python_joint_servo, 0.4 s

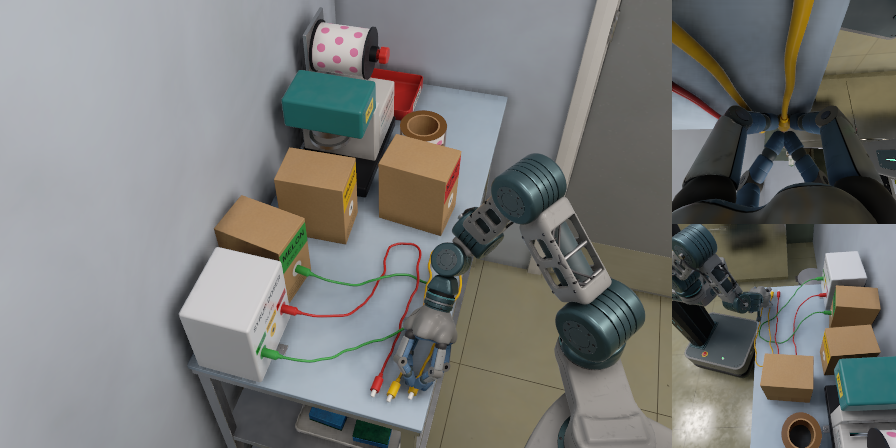R joints 54 -38 40 126 -49 29 -142, 423 29 805, -13 72 -68, -78 34 52, 11, tips 0 -21 156, 21 0 156, 0 9 151, -9 0 151. Torso joints 535. Camera 108 650 2089, 41 -52 -75, -82 -57 -5
arm.servo_j([0.941, -0.668, 0.691, 2.192, -0.856, 0.508, -2.475])
arm.gripper.move(0.011)
arm.move_thumb(0.000, -0.021, 0.156)
arm.move_index(0.021, 0.000, 0.156)
arm.move_middle(0.000, 0.009, 0.151)
arm.move_ring(-0.009, 0.000, 0.151)
torso.move(0.535)

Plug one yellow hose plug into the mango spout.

arm.servo_j([0.945, -0.658, 0.606, 2.204, -0.889, 0.565, -2.420])
arm.gripper.move(0.000)
arm.move_thumb(0.000, 0.008, 0.139)
arm.move_index(-0.020, 0.000, 0.125)
arm.move_middle(0.000, -0.017, 0.130)
arm.move_ring(0.018, 0.000, 0.130)
